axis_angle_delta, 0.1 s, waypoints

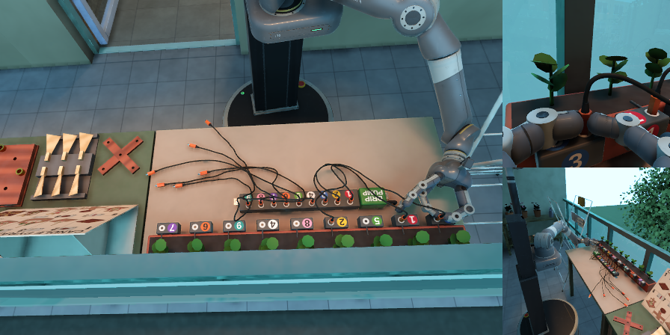R 775 317 99, 84 -54 -3, -54 -84 1, 3, tips 0 -15 158, 30 96 175, 0 11 161, -30 95 176. Base. Camera 961 -172 1009, -42 0 -91, 13 99 -7

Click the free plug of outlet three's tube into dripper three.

position: 0.0 0.0 -0.2; rotation: 0.69 0.72 0.06 0.3; gripper: 2.5; thumb: 0.0 -1.1 -0.1; index: 0.0 2.6 -1.7; middle: 0.0 1.3 -0.1; ring: 0.0 2.6 -1.7
base: 0.0 0.0 0.0
